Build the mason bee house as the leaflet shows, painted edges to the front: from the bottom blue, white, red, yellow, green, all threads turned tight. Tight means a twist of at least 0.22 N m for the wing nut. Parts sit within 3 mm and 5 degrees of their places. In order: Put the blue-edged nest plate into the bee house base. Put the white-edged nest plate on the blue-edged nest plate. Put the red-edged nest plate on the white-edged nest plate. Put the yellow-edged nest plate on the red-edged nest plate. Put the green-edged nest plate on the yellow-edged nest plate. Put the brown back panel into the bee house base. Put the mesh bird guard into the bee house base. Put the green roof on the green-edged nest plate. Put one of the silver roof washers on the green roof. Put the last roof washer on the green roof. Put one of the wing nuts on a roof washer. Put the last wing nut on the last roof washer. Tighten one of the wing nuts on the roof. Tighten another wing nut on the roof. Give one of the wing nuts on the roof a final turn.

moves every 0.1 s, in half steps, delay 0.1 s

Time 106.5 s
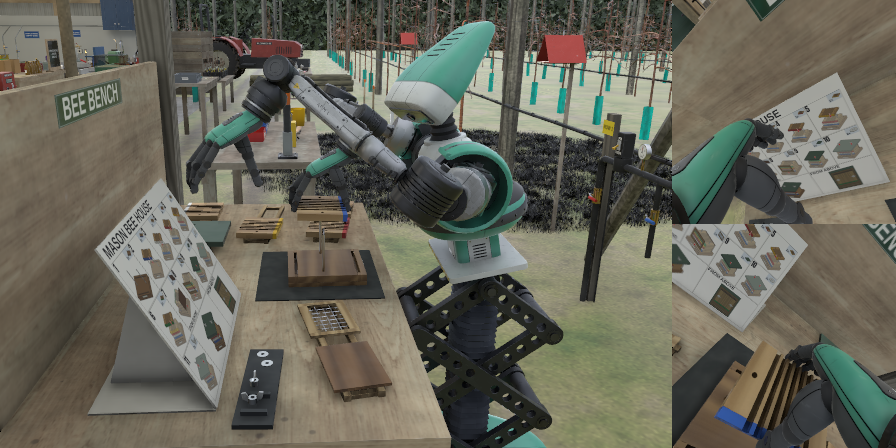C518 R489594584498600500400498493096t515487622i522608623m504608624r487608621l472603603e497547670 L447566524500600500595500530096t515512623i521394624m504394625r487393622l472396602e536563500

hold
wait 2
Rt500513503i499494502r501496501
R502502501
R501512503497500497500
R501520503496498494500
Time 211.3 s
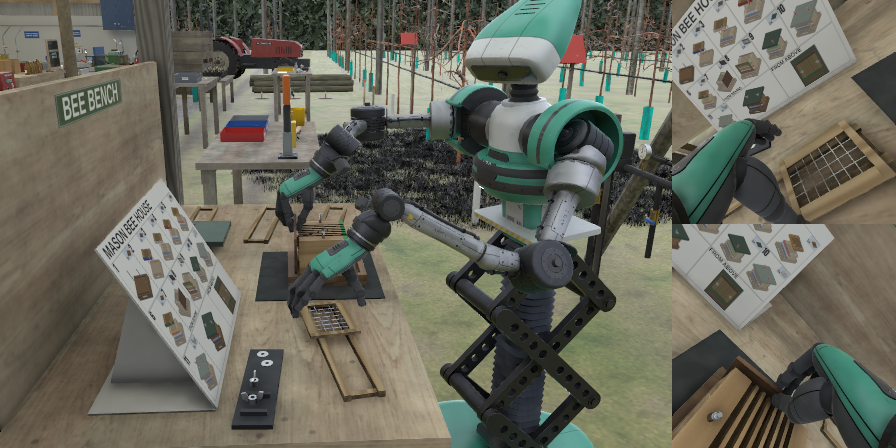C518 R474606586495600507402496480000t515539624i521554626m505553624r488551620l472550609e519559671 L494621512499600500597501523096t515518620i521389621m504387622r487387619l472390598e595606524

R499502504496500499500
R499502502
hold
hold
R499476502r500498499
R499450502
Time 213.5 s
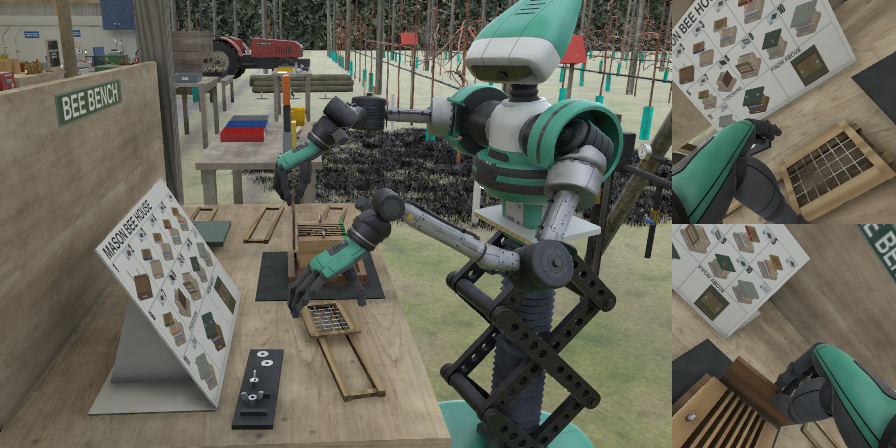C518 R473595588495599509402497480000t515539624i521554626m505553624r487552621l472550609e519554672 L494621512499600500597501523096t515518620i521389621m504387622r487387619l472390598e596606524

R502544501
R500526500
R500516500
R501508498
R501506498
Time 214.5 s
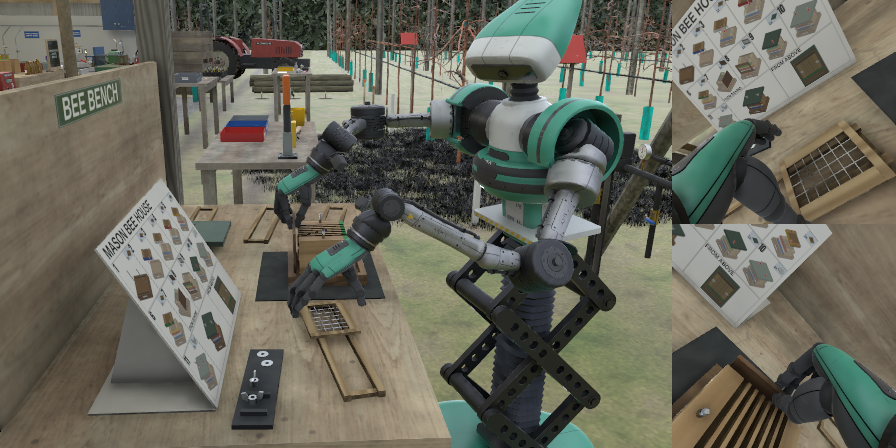C518 R473605588499600509402501480000t516539624i521554626m505553624r487552621l472550609e519558672 L494621512499600500597501523096t515518620i521389621m504387622r487387619l472390598e596606524

R504502498501500496500
R504502495499500502500
R505502491497500508500
R506502489497500508500
R503500492497500508500
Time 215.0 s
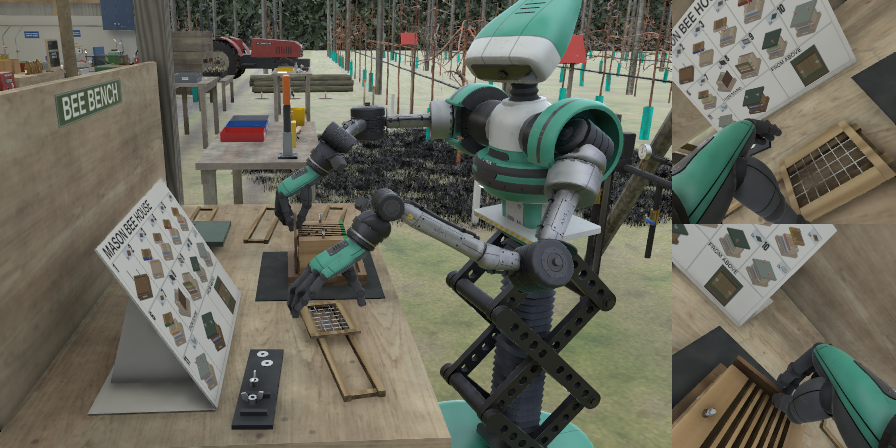C518 R474606586497600508402499480000t516539624i521554626m505553624r487552620l472550609e520559671 L494621512499600500597501523096t515518620i521389621m504387622r487387619l472390598e596606524

R501500498495500504500
R500502503494500501500
hold
R499500502
hold
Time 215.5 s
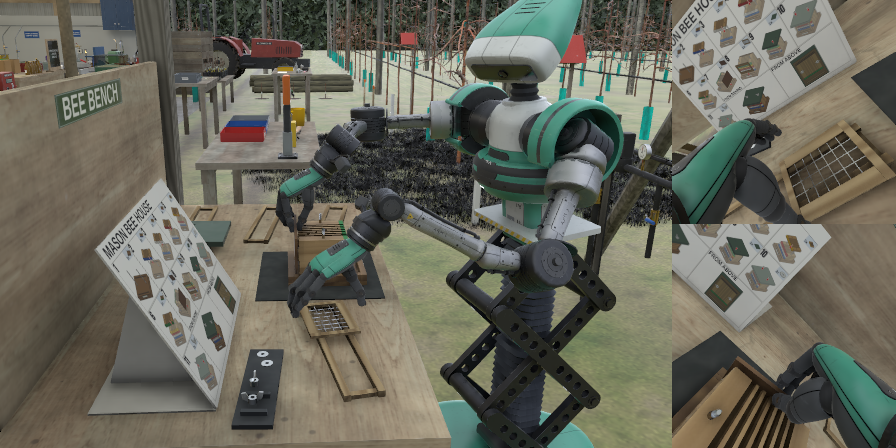C518 R474606586495600505402496480000t515539624i521554626m505553624r487552620l472550609e520559672 L494621512499600500597501523096t515518620i521389621m504387622r487387619l472390598e596606524

hold
R500476500t501533483m500491496r501498500
R499450502e499472502
R499436504502500501500
R498438506503500500500
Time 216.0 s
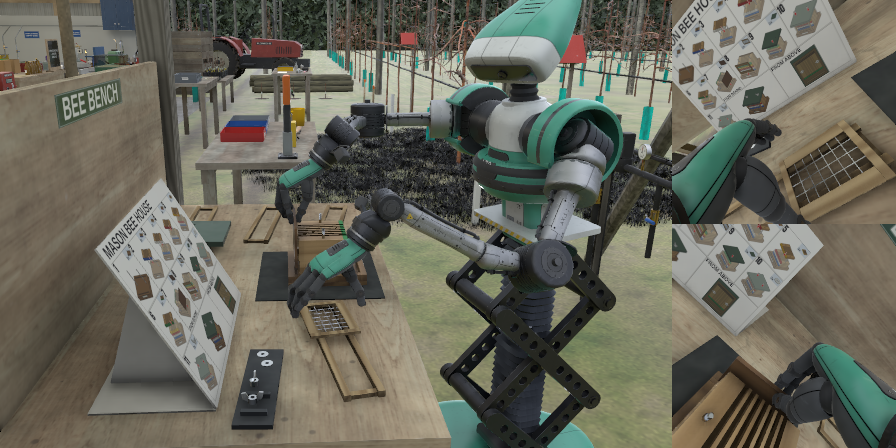C518 R474598587495600506402496480000t515539624i521554626m505553624r488552621l472550609e519555673 L494621512499600500597501523096t515518620i521389621m504387622r487387619l472390598e596606524

R498438506503500500500
R496440505504500501500r500496498
R498450506
R499462504503500500500
R498478503
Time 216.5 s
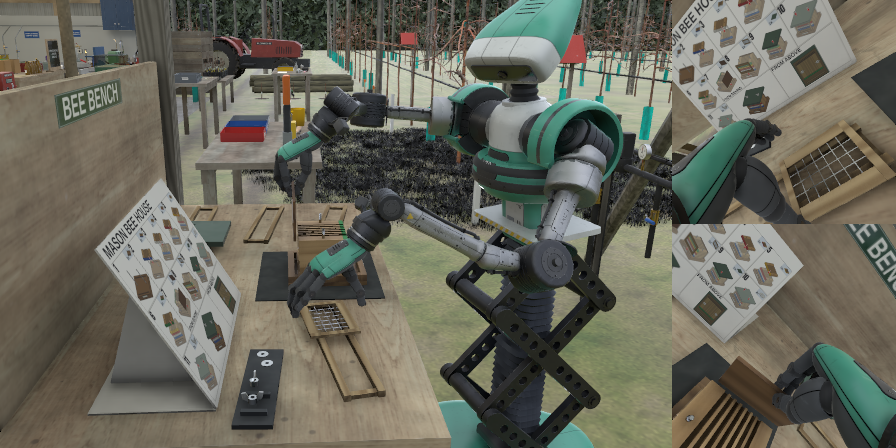C518 R473584588495599509402497480000t515539624i521554626m505553624r487552621l472550609e520549671 L494621512499600500597501523096t515518620i521389621m504387622r487387619l472390598e596606524

hold
hold
hold
R501498498
R502502497503502500500
R501526498
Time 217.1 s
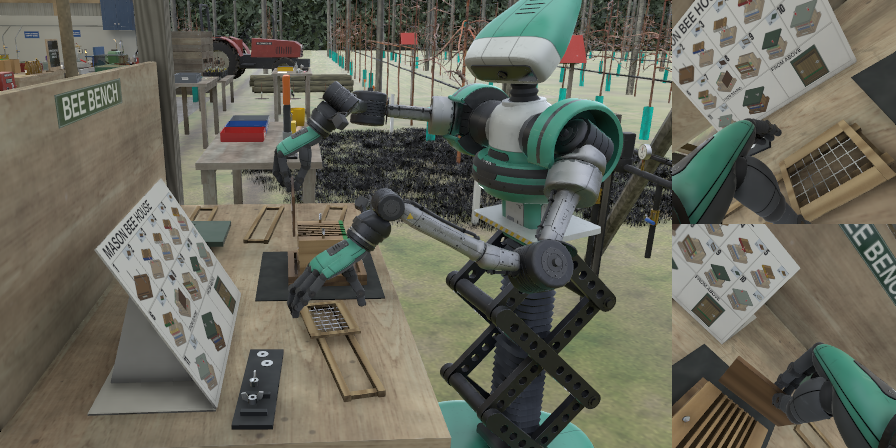C518 R473583588495599510402497481000t515539624i521554626m505553624r487552621l472550609e520549670 L494621512499600500597501523096t515518620i521389621m504387622r487387619l472390598e596606524

R501554498e499516504
R500570500
R500572500
R502560501
R502540501
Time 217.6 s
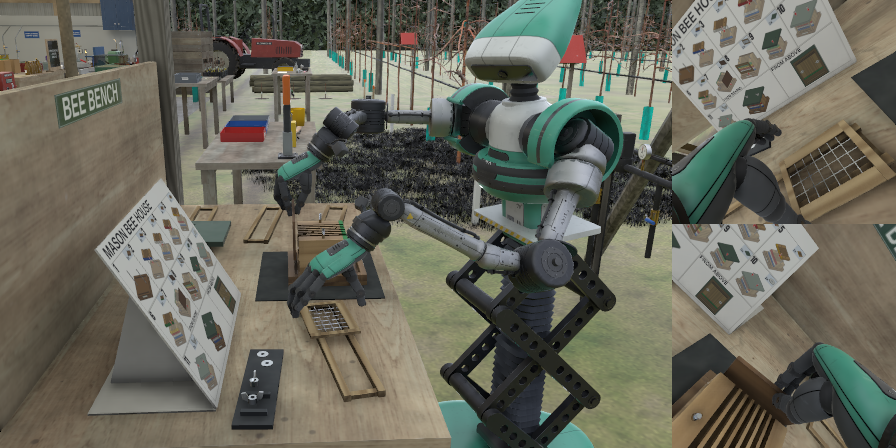C518 R473600588496599510402498481000t515539624i521554626m505553624r487552621l472550609e519555671 L494621512499600500597501523096t515518620i521389621m504387622r487387619l472390598e596606524

R502524501
R500518500
R500510500
R500506500
R500504500500500497500
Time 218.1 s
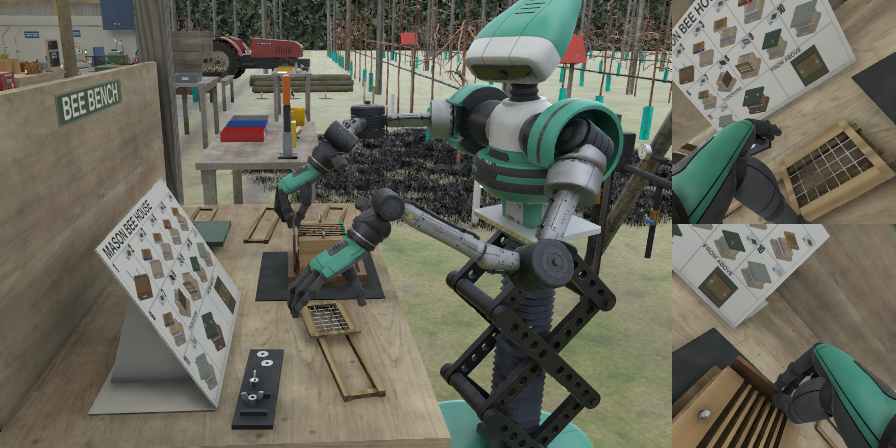C518 R473604588495599510402497481000t515539624i521554626m505553624r487552621l472550609e519558671 L494621512499600500597501523096t515518620i521389621m504387622r487387619l472390598e596606524

R502504501501500496500
R503502500501500496500
R503502500501500493500
R501502498501500493500
R502502497
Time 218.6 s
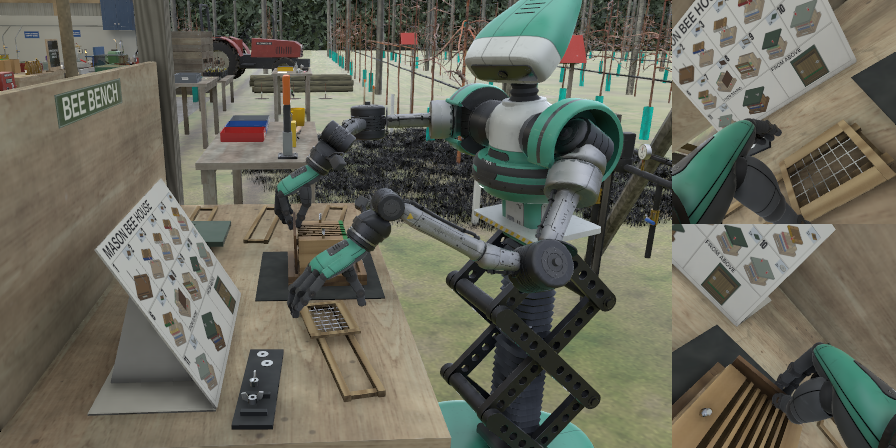C518 R473605588501599511402503481000t515539624i521554626m505553624r487552621l472550609e519558671 L494621512499600500597501523096t515518620i521389621m504387622r487387619l472390598e596606524

R505502494499500502500
R505502491497500508500
R505500491498500509500m500490494r501498499
R503500492498500506500
R502500497495500504500
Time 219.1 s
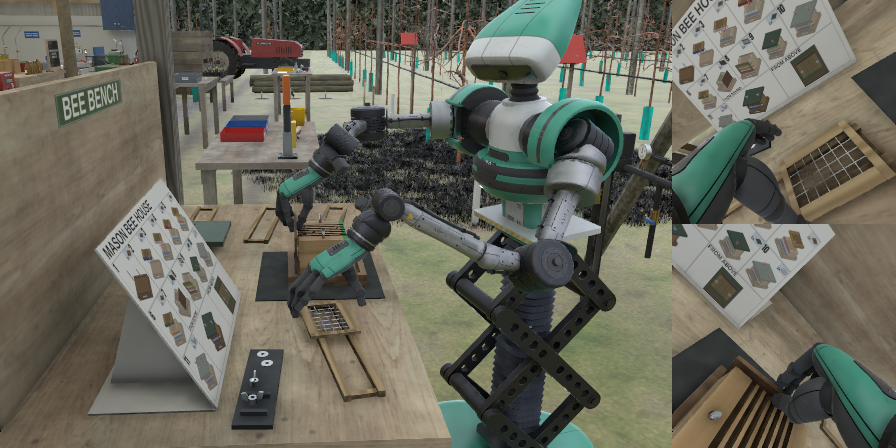C518 R474606586496600509402498481000t515539624i521554626m505553624r488552621l472550609e520559670 L494621512499600500597501523096t515518620i521389621m504387622r487387619l472390598e596606524

R500502503494500501500
hold
hold
R500500500
hold
Rt501526489i498482493m500493497r500499500
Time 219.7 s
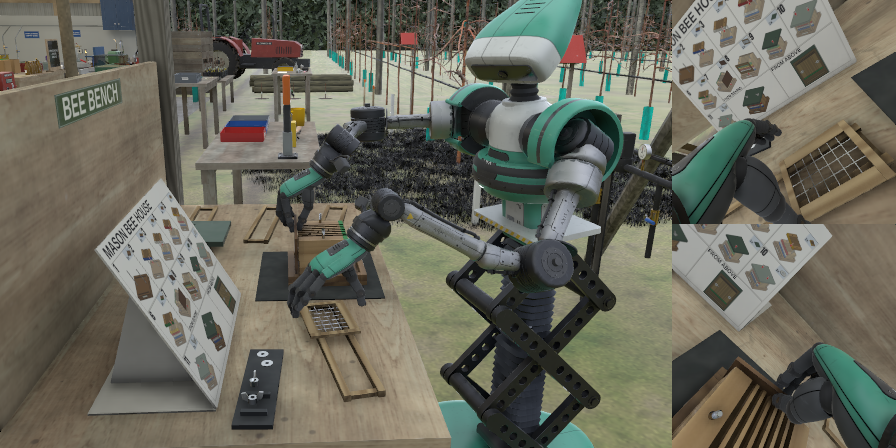C518 R474606586496600507402497481000t515539624i521554626m505553624r488552621l472550609e520559671 L494621512499600500597501523096t515518620i521389621m504387622r487387619l472390598e596606524

Rt500509497i500494498m500498499
Rt500499500i501500500m500501500r500501500
Rt500499500i501501500r500501500l500502500
Rt500498500i500501500m500502500r500502500l500503500
Rt500498500i500502500m500502500r500503500l500504500
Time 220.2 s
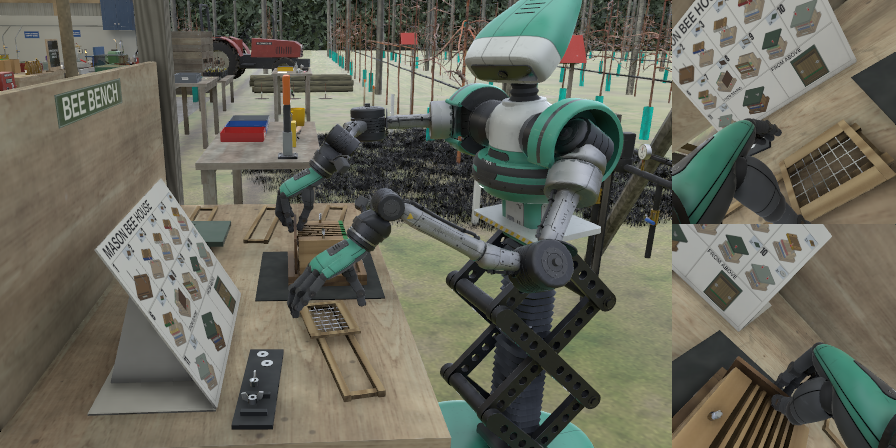C518 R474606586496600507402497481004t515537624i521557627m504555624r488554621l472551609e519559671 L494621512499600500597501523096t515518620i521389621m504387622r487387619l472390598e596606524

Rt500494500i500509500m500506500r500506500l500506500
Rt500490500i500512499m500509500r500509500l500512500
Rt500489500i500508499r500508500
Rt500490500i500501499m500504501
R500498500r500503500l500505500
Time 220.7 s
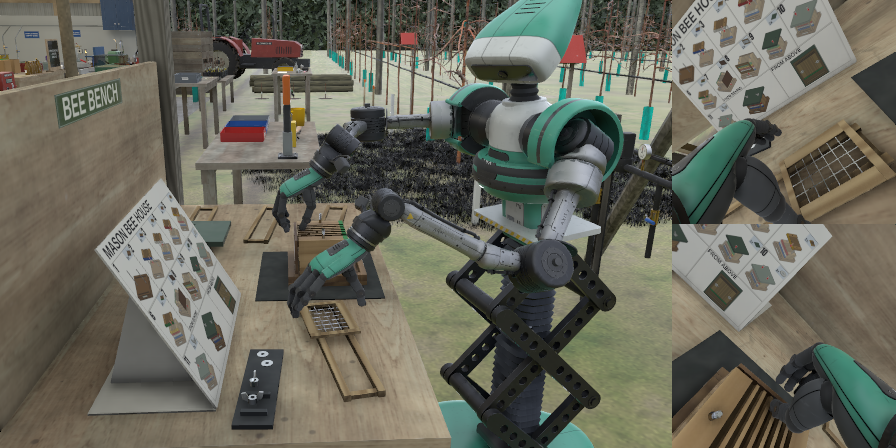C518 R474606586496600507402497481022t515528624i521567626m504564625r488564621l472564609e520559671 L494621512499600500597501523096t515518620i521389621m504387622r487387619l472390598e596606524

R500486500t499495500e500488503
R500468500e499480502
R502448501t500504501e499476502
R502442501t500505501e500476500
R500460500
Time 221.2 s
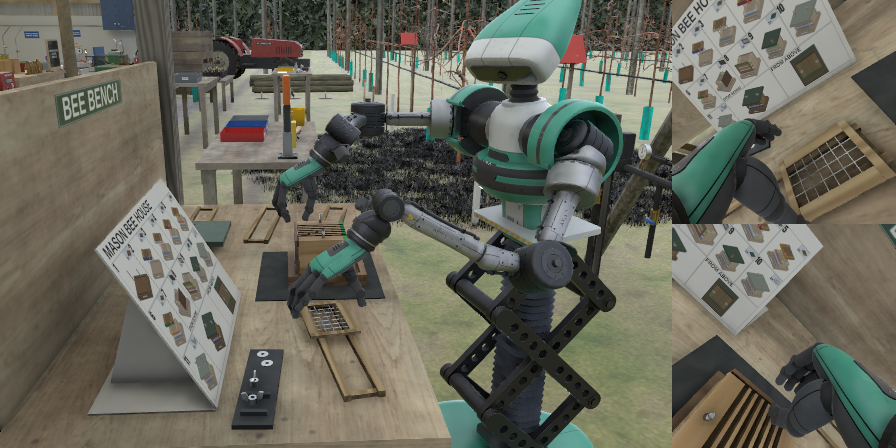C518 R474597586496600506402497481023t515526625i521565626m504565625r488565621l472567609e519554671 L494621512499600500597501523096t515518620i521389621m504387622r487387619l472390598e595606524

R500486500t500503500
hold
hold
L506520505
L511540509500500497500
L509546507
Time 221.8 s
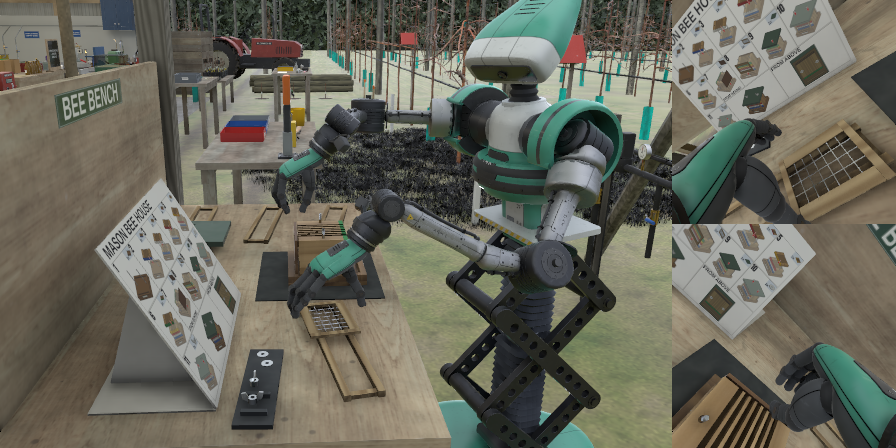C518 R474595586496600507402497481020t515529625i521565626m504565625r488565621l472567609e519554671 L495624513500600500597500523096t515518620i521389621m504387622r487387619l472390598e597608524

L506542505
L503534502
L502524501
L500510500
hold
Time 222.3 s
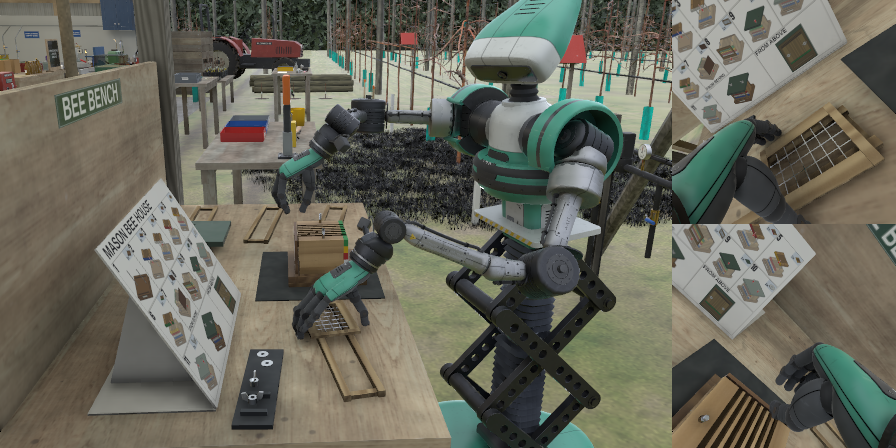C518 R474595586496600507402497481020t515529625i521565626m504565625r488565621l472567609e519554671 L496633514501600500597499523096t515518620i521389621m504387622r487387619l472390598e600610526

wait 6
L500498500t500494503i500506503m500505503r500507503l500509506
Lt500489504i500511504m500511503r500513503l500513508
Lt500489504i500513504m500512503r500513502l500512507
Lt500491502i500509502m500511501r500510501l501508504
L502500501t500502500i500503501m500506501
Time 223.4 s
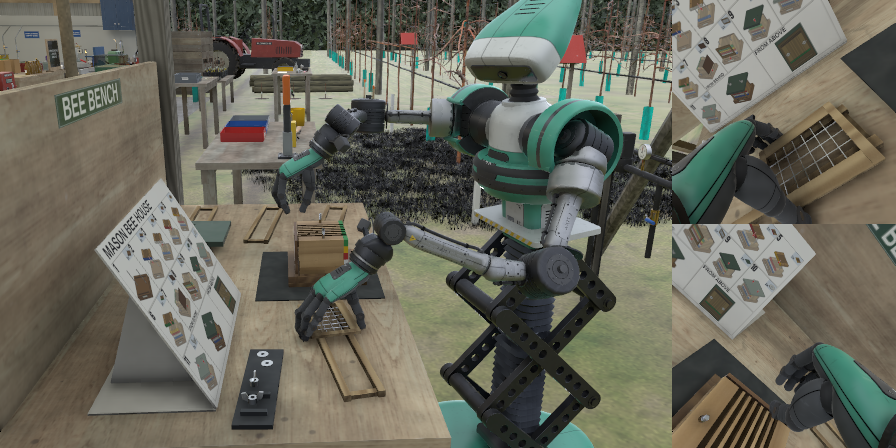C518 R474595586496600507402497481020t515529625i521565626m504565625r488565621l472567609e519554671 L496633514500600500597500523096t515509623i521399625m504397625r487400621l472402606e600610526

L502500501t500507497i500501500m500506500r500501500
Lm500505500
Lt500502499m500501500
Lt500492503i500503501m500500501r500501500
Lt500485505i500506502m500502501r500502500
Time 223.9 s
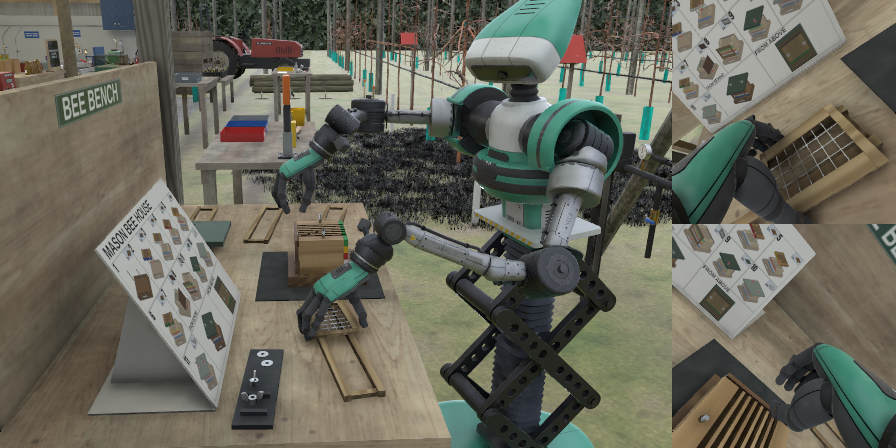C518 R474595586496600507402497481020t515529625i521565626m504565625r488565621l472567609e519554671 L496633514500600500597500523096t515515621i521401625m504404625r487402621l473405607e600610526

Lt500481505i500509502m500504501r500503500
hold
Lt501484503i500510501r500503501
Li500509501m500504499
hold
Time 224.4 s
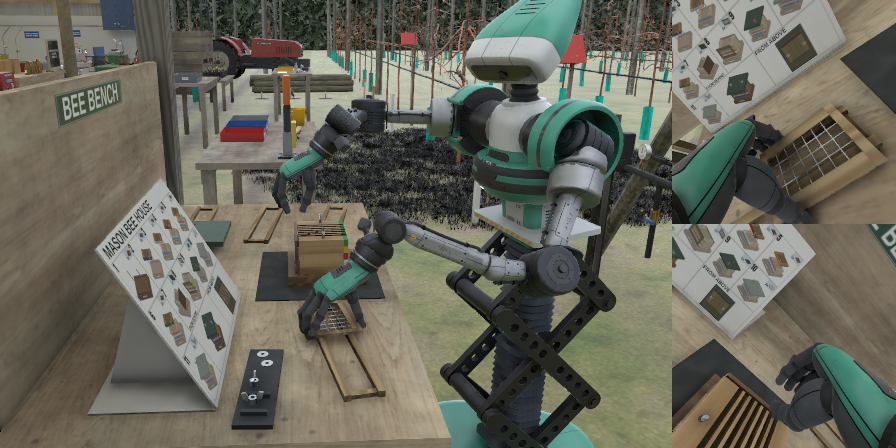C518 R474595586496600507402497481020t515529625i521565626m504565625r488565621l472567609e519554671 L496633514501600500597499523092t515510623i521403626m504404626r487403622l473405607e600610526

hold
hold
R518454499497506500500t500495500i500505500m500505500r500505500l500505500 L500482500
R534408499496512499500t500494500m500506500r500506500l500506500 L499460502500500503500
R542386498495514496500e505448486 L501430508498500509500
R545388497495514496500e508444483 L502412520497502518500
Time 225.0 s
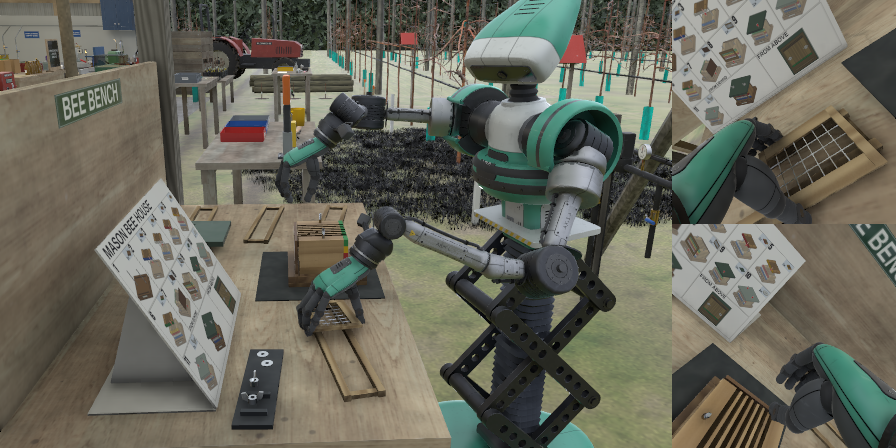C518 R479583586496600505401497487029t515525625i521569626m504569625r488570621l472572609e520547670 L496627514499600500597501523091t515510624i521402626m504405625r487404622l473405607e599609525

R544388499497516498500 L503406538493506535500
R541392499497516498500 L506414558491508551500
R540398498497514498500e519436479 L504416566489510560500
R537414498497512498500e524426488 L504418569489512560500t499486503i500510502m500503501r501501500
R526456500498508499500e520446500 L504424574491512561500
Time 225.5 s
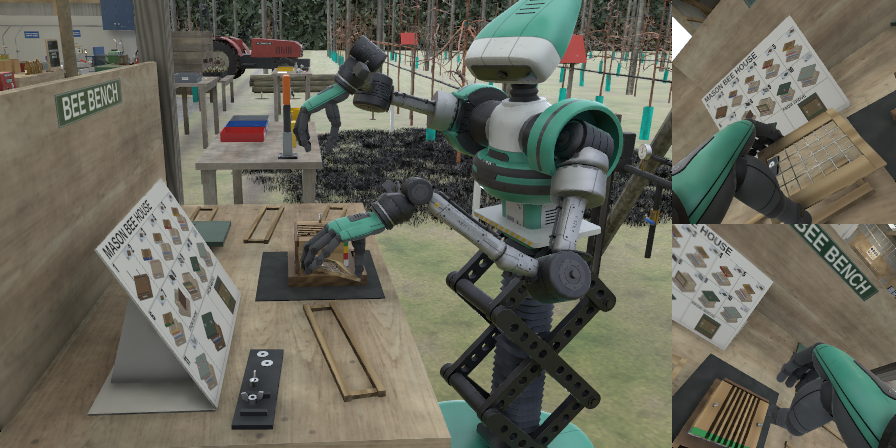C518 R490554585499600501400499501032t515523625i521570626m504571625r488571621l472573609e524531665 L495603527459591494590541515091t515510624i521402626m504405625r487404622l473405607e610615528

R514504501498504499500e506482505 L501434580493510561500
R503516500 L499438583495510562500
L497440586495510562500
L497448589495512562500
L499452590497512563500
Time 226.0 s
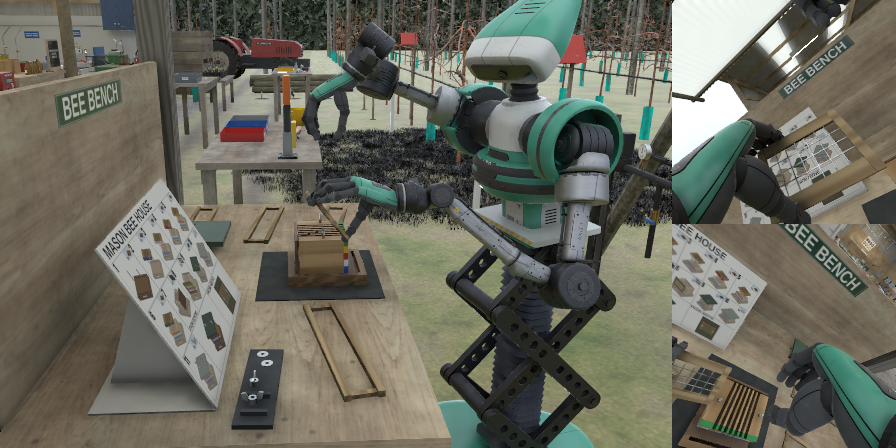C518 R492553585500600500400500504032t515523625i521570626m504571625r488571621l472573609e525528666 L494584549416555495555584504091t514510624i521402626m504405626r488404622l473405607e618625545

L496466596498510562500
L492478598499510560500
L494486586501510551500t502486503i499510501r499501500
R499500502500502500500 L495492565501508538500
L497496536500504520500
